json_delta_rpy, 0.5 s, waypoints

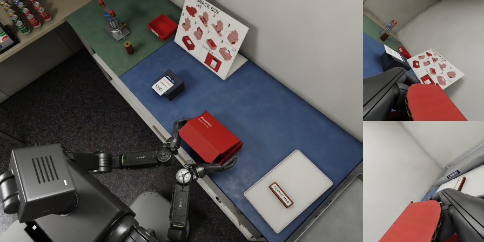R 521 -207 969, 99 10 -4, 10 -99 3, 81, tips 12 -10 103, 18 89 104, 4 89 106, -10 90 102, -23 85 87. L 558 -2 970, 90 -43 -4, -43 -90 -3, 0, tips 13 -34 104, 18 -44 105, 4 -44 105, -10 -44 102, -23 -46 91. Base. Camera 223 -360 1979, 27 35 -90, 61 -78 -12

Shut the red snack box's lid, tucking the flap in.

{"right": {"position": {"x": -26.7, "y": 4.4, "z": 4.9}, "rotation": {"roll": 0.0, "pitch": 0.1, "yaw": 0.3}, "thumb": {"thumb_x": 0.1, "thumb_y": -0.4, "thumb_z": 0.2}, "index": {"index_x": -0.1, "index_y": 0.0, "index_z": 0.2}, "middle": {"middle_x": 0.0, "middle_y": 0.2, "middle_z": 0.0}, "ring": {"ring_x": 0.1, "ring_y": 0.0, "ring_z": -0.1}, "little": {"little_x": -0.7, "little_y": 2.7, "little_z": -1.7}}, "left": {"position": {"x": 0.3, "y": -3.0, "z": -1.1}, "rotation": {"roll": 0.0, "pitch": 0.1, "yaw": -0.6}, "thumb": {"thumb_x": 1.2, "thumb_y": -19.9, "thumb_z": -8.7}, "index": {"index_x": -0.6, "index_y": 8.5, "index_z": -3.0}, "middle": {"middle_x": 0.5, "middle_y": 8.5, "middle_z": -4.8}, "ring": {"ring_x": 0.3, "ring_y": 4.2, "ring_z": -2.4}, "little": {"little_x": 0.0, "little_y": 0.2, "little_z": -0.1}}, "base": {"forward": 0.0, "left": -0.1, "turn_left": 0.0}}
